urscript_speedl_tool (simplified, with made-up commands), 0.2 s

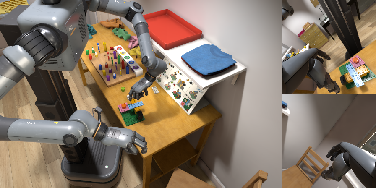R -15 668 365, 46 88 -10, 85 -47 -22, 44, tips 17 16 124, 26 77 125, 6 77 125, -13 40 67. L -9 841 782, 0 100 -2, 86 1 50, 58, tips 17 5 124, 28 -95 126, 6 -44 75, -13 -40 67. Base. Camera 1045, 0 72 69, 100 -1 0

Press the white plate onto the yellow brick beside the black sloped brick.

right: speedl(in_tool([0.000, 0.000, 0.000, 0.00, 0.00, 0.00]), a=5)
right: rq_move(136)
right: set_thumb([0.000, 0.000, 0.000])
right: set_index([0.000, 0.000, 0.000])
right: set_middle([0.000, 0.000, 0.000])
right: set_ring([0.000, 0.000, 0.000])
left: speedl(in_tool([0.090, 0.004, -0.091, -0.01, -0.09, -0.70]), a=5)
left: rq_move(135)
left: set_thumb([0.001, -0.032, -0.016])
left: set_index([-0.004, 0.033, -0.028])
left: set_middle([0.000, 0.000, 0.000])
left: set_ring([0.000, 0.000, 0.000])
set_base([0.000, 0.000, 0.00])
